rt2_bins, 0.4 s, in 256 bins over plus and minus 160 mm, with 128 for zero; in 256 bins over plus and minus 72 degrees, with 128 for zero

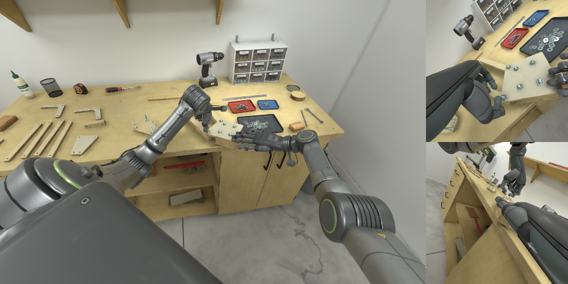R 683 243 911, -3 39 -92, -9 92 39, 27, tips 66 123 89, 30 164 123, 6 172 131, -20 166 123, -47 145 104. L 648 470 988, 1 0 -100, -86 -52 -1, 10, tips 20 -36 128, 21 -74 130, 7 -52 88, -12 -48 78, -25 -47 71. Camera 122 51 1545, 58 42 -70, 59 -81 0

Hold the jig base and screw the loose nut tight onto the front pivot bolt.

0 128 128 128 128 128 128 228 128 128 128 128 128 128 126 128 128 128 128 128 128 128 128 127 128 125 128 128 147 238 128 127 129 128 126 129 129 128 129 128 128 128 128 128 129
